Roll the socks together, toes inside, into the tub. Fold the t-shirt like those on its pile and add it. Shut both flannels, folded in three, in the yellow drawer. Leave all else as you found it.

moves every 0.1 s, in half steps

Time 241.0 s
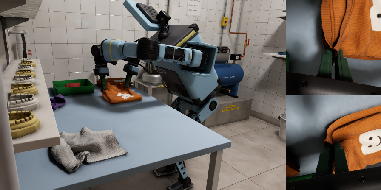C516 R479576566470594482547498412006e442530634 L449577549509600502545498411007e508517506

R500476498507504504500 L500478498
R500492500 L500492500
R500500502500500500500
R500500500
L500500500
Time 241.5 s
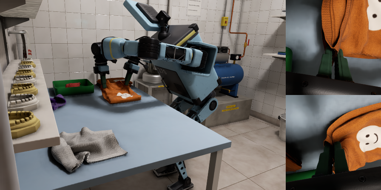C516 R479574566469594484546500411006e443525632 L449575549508600504545499411007e509515505

hold
hold
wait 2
R500492500e500508500 L500492500
R500480500e502508500 L500480500e503500497
R500470502e503500503 L500466500500500502500e504496499
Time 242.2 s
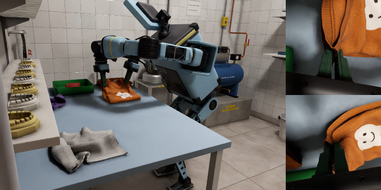C516 R479571566469594484546499411006e443526632 L449572549508600503545500411007e509515505

R500460502e506490501 L500458500e506486501
R500454500e506486499 L498452500e505476505
R500460500e506484499 L500460500e503478505
R498466500500500502500e506480501 L500466500e503476503
R498466500e506480501 L500466500e503474505
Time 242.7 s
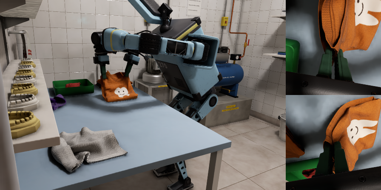C516 R479560566468593484546500411006e445522632 L449561549507600503545500411007e510509506

R500466500e506478501 L500464500e503472505
R500464500e506476501 L500464502e503470505
R500464500e506476501 L500466502e503470505
R500464500e506476501 L498464500e503470505
R500464500e505474503 L498462498e503470503
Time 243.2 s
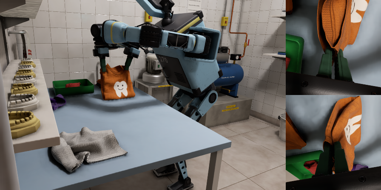C516 R479550566468593483545500411006e446516632 L448551549507600503545500411007e510501507

R500464500e505472503 L500464500e503468503
R500464500e505472503 L500464500e503468503
R500466500e506474501 L500464500e503470503
R500468500e505478503 L500468500500500502500e503472503
R500466500e507476504 L500468500e505470505
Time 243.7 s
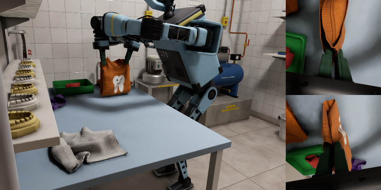C516 R479541566468593483545500411006e448509633 L448541549507600503545500411007e511493508

R500460500e509470504 L500458500e505462507
R502458500e509468504 L500456500e504458509
R502458500e511472504 L500458500e504460511
R500464500e513474507 L500464500e506464511
R500474500e514478509 L500474502502500498500e505468513
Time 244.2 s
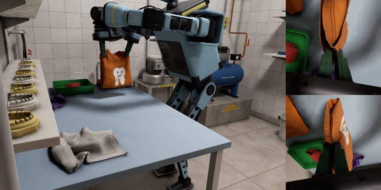C516 R479530566468593483545500411006e451501634 L448530549507600503545500411007e513483511

R500488500500500498500e513496507 L500490500e502482509
R500500500e508514502 L502502500500500498500e501500504
hold
hold
hold
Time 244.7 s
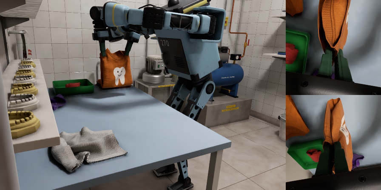C516 R479529566469594484545499411006e453502635 L449530549508600504545500411007e513481512

hold
hold
hold
hold
hold
